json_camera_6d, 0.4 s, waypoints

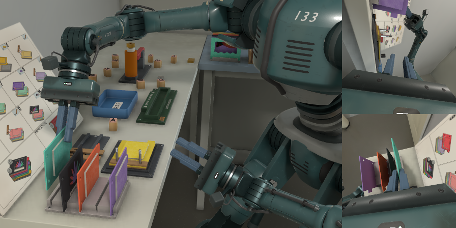R -223 46 834, -11 98 -17, -99 -9 13, 7. L 18 79 934, -86 -48 17, 39 -83 -40, 23. Base. Camera 517, 2 -91 -42
{"right": {"position": [-0.223, 0.046, 0.834], "rotation": [-0.109, -0.181, -0.977, -0.988, -0.090, 0.127], "gripper": 0.007}, "left": {"position": [0.018, 0.079, 0.934], "rotation": [-0.339, 0.276, -0.900, 0.387, -0.831, -0.400], "gripper": 0.023}, "base": [0.000, 0.000, 0.000]}

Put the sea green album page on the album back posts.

{"right": {"position": [-0.215, -0.011, 0.815], "rotation": [-0.139, -0.184, -0.973, -0.987, -0.049, 0.150], "gripper": 0.007}, "left": {"position": [0.018, 0.079, 0.934], "rotation": [-0.339, 0.276, -0.900, 0.387, -0.831, -0.400], "gripper": 0.023}, "base": [0.000, 0.000, 0.000]}
